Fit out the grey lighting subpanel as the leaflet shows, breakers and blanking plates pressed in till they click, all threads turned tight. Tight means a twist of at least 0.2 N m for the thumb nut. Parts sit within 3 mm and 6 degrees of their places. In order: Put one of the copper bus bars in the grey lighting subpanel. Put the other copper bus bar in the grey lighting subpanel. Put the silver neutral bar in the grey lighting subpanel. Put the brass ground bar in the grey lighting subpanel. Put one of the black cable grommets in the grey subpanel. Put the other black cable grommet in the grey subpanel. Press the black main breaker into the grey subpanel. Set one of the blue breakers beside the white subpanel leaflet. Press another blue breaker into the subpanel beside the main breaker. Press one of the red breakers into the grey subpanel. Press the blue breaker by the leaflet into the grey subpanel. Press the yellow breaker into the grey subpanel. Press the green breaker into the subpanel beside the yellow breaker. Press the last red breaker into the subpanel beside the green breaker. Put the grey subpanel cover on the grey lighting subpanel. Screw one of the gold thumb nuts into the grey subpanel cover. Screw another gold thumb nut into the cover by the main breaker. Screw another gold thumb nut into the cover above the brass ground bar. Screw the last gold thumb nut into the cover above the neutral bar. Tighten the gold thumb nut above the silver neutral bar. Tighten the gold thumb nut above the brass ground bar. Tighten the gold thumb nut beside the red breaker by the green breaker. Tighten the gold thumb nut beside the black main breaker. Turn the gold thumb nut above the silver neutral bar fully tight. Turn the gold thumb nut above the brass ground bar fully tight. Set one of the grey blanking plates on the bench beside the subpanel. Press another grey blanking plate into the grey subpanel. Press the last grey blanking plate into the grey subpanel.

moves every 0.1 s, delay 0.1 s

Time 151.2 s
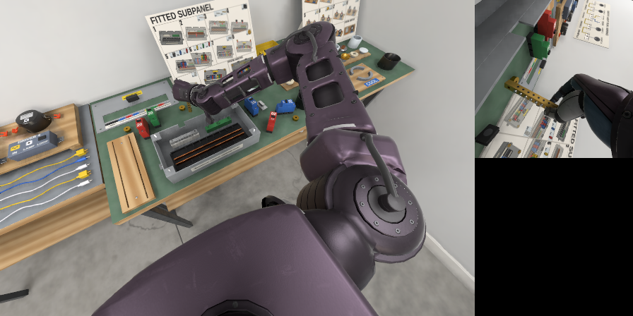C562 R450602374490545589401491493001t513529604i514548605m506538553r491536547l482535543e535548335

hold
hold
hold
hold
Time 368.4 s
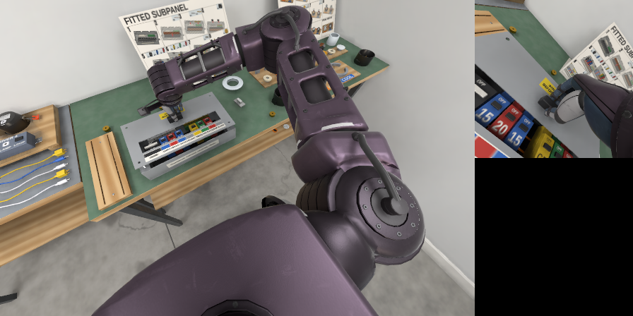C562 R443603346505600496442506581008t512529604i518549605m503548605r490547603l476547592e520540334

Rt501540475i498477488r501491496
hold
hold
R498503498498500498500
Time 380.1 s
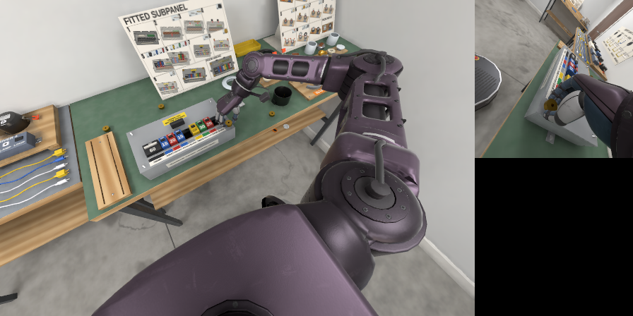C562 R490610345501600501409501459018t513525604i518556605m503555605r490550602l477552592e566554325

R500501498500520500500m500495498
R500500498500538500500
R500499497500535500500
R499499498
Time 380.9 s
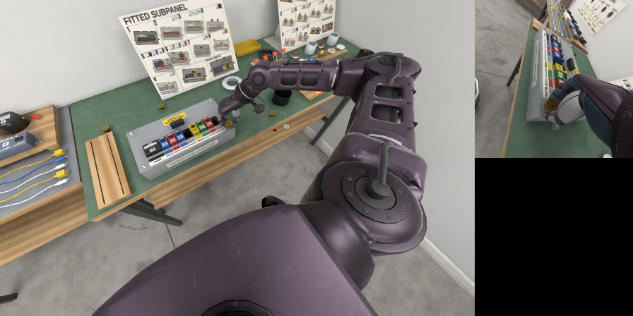C562 R490611345501600500400501498018t513525604i517556605m503555605r490550602l477552592e572553322

R498501500500500501500t500502500i500499500m500499500
R501500508t500499500i500501500m500501500r500501500l500502500
R503499516
R497499514l500501500
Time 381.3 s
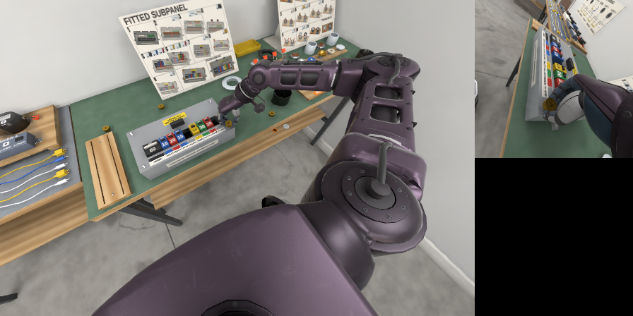C562 R490611348500600500400500498021t513524604i518559606m503555605r489551602l477553592e571553322

R491500502r500501500e492498505
R491500485t500499500i500499500r500506500l500506500e499496501
R496499473t500498500m500501500
R500499466
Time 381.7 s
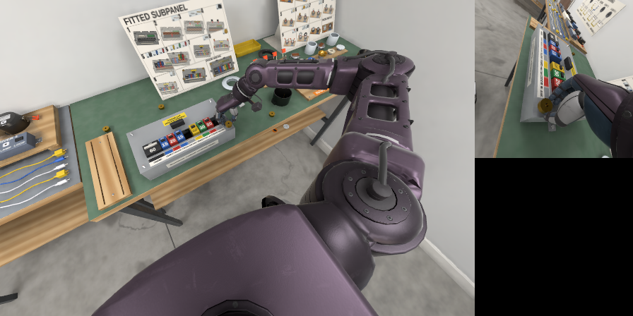C562 R488611345500600500400500498025t507519604i517557605m503556605r489555602l477557592e570553322

R501499465t507503500
R504499477t504504500
R509500494t501501500
R508501513
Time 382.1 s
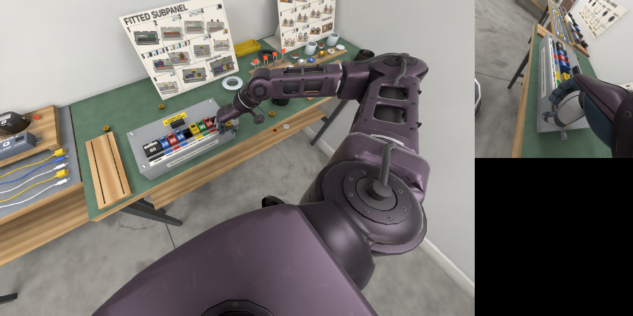C562 R490611336500600500400500498022t513522604i517557605m503557605r489557602l477559592e575552320

R504500526
R500500534
R499500533m500499500
R494501521
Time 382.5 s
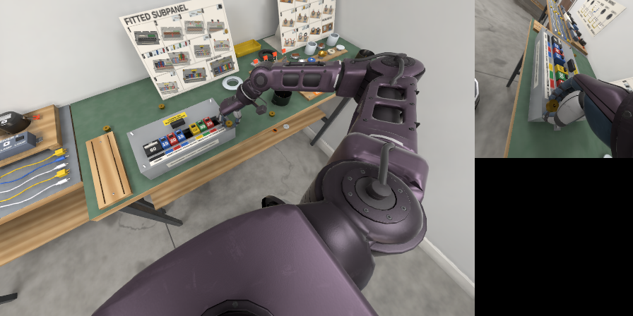C562 R491611347500600500400500498025t513522604i518560606m503558605r490557602l477559592e572553322

R490500504i500496499
R490500486
R495499473
R499499466
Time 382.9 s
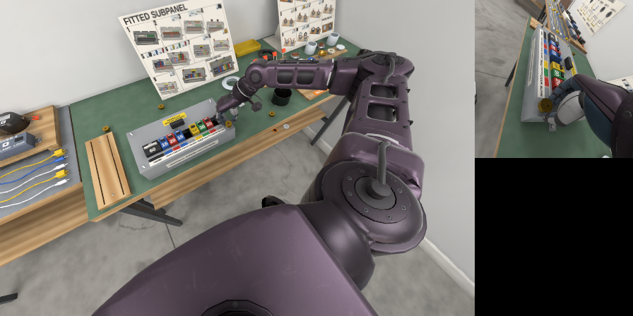C562 R488611345500600500400500498026t508518604i518556605m503556605r490557602l477559592e570553322

R501499465t505505500e511497493
R505499477e511495493
R509500495t500501500
R508501514
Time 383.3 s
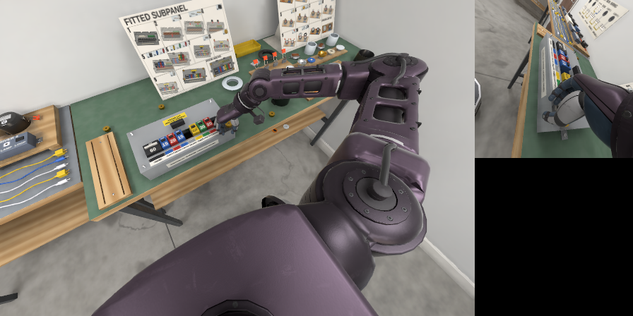C562 R490611336500600500400500498021t513522604i518556605m503556605r490557602l477559592e574552320

R504500526
R501500533
R499500533
R494500521
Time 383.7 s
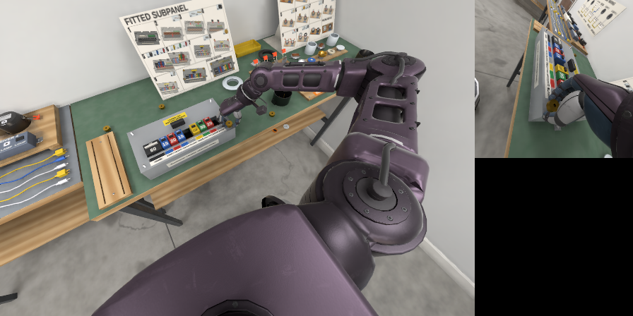C562 R491611348500600500400500498025t513522604i519560606m503558605r490557602l477559592e572553322

R489500504
R490500486
R495499473
R500499466
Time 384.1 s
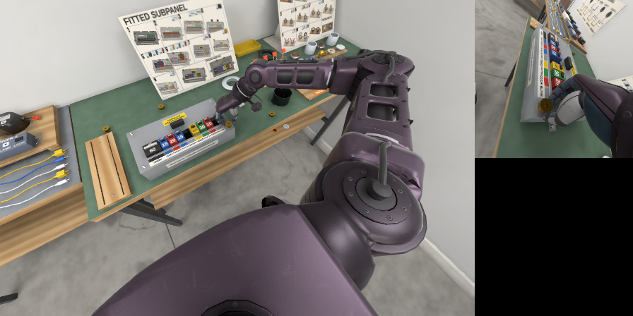C562 R488611345500600500400500498026t507518605i518556605m503556605r490557602l477559592e570553322

R501499465t506504500
R505499478
R509500494t501502500
R508501513
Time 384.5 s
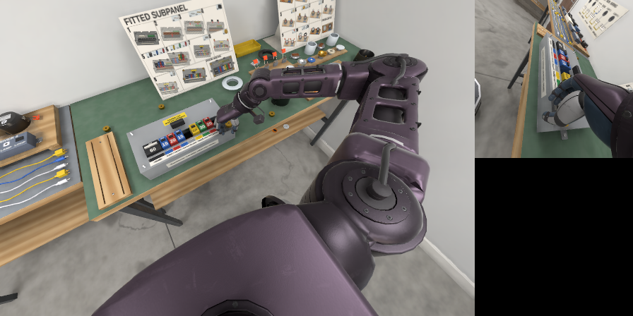C562 R490611336500600500400500498022t513522605i518556605m503556605r490557602l477559592e575553320

R504501526
R500500533
R499500533r500496499e488499508
R494500521t500499500e488498508
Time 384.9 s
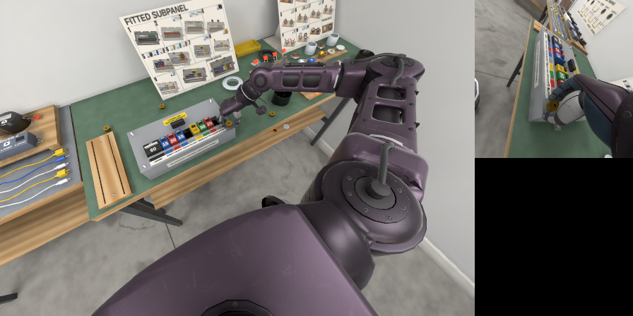C562 R491611347500600499400500498024t513523605i519560606m503558605r490557602l477559592e572553322

R490500505r500500499
R491500486r500501500
R495499473r500501500
R499499466
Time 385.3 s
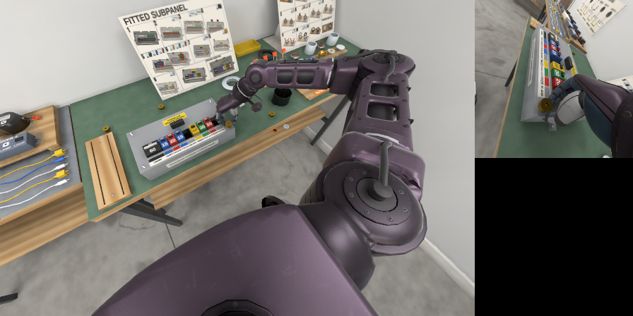C562 R488611345500600500400500498026t509518605i518556605m503556605r490557602l477559592e570552322

R501499465t504504499
R505499478
R509500494t501502500
R508501513
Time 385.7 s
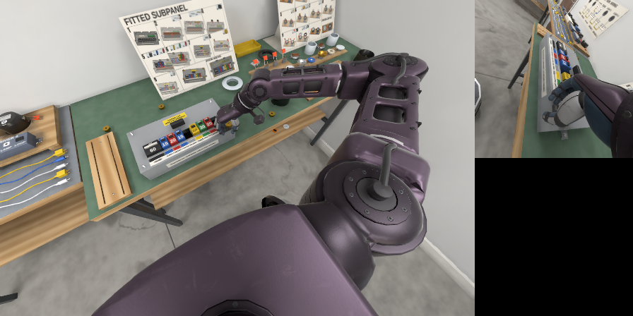C562 R490611336500600500400500498022t513522604i518556605m503556605r490557602l477559592e574552320

R504500526
R500500533
R498500534r499496500
R494501521t500499500r500498500
